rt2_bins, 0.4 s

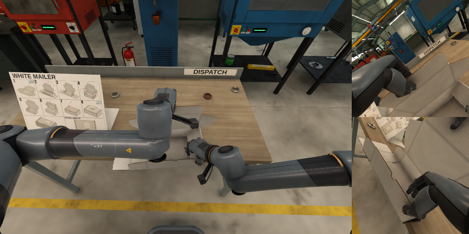R 411 -74 869, 10 4 -99, 84 54 10, 31, tips 17 23 123, 26 71 125, 6 71 125, -14 68 121. L 499 19 1064, 33 -3 -94, -94 5 -33, 0, tips 17 -37 123, 24 -51 125, 6 -50 124, -13 -48 120. Base. Head 0 50. Camera 126 1 1466, 64 0 -77, 0 -100 0

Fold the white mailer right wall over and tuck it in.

0 129 127 125 113 151 127 173 128 128 128 128 128 128 128 128 128 128 128 128 128 128 128 128 128 128 254 128 128 128 128 128 128 128 128 128 128 128 128 128 128 128 128 128
